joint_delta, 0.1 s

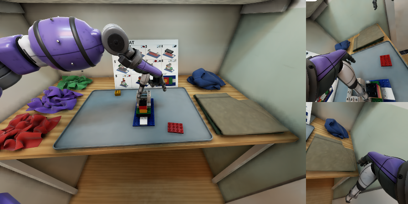R joints 131 78 -73 116 -106 83 -134, 513 -335 166, 0 0 -100, 99 -14 0, 96, tips 15 -12 123, 21 106 124, 4 106 125, -13 107 122. L joints 142 59 -95 110 97 -58 6, 538 158 129, 0 -1 -100, -71 71 -1, 72, tips 15 12 123, 15 -106 124, 6 -44 74, -10 -40 66. Torso joints 277. Base. Head 21 39. Camera 204 30 369, 72 27 -63, 35 -94 0

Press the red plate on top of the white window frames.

L504498499506492498520499t500500500i500504501m500500500r500500500
